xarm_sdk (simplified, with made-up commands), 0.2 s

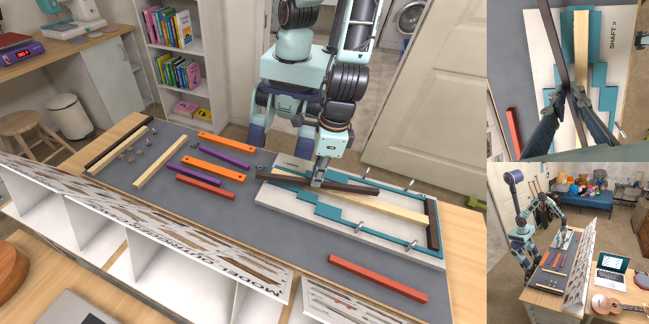R 471 223 110, 0 0 -100, -97 -23 0, 13. Base. Camera 951 230 610, -64 -31 -71, -42 91 -1
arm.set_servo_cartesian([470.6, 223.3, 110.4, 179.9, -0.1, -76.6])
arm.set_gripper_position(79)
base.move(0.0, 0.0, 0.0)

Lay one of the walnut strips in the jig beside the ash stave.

arm.set_servo_cartesian([468.6, 279.3, 110.4, 180.0, 0.4, -83.1])
arm.set_gripper_position(0)
base.move(-0.1, 0.0, 0.0)
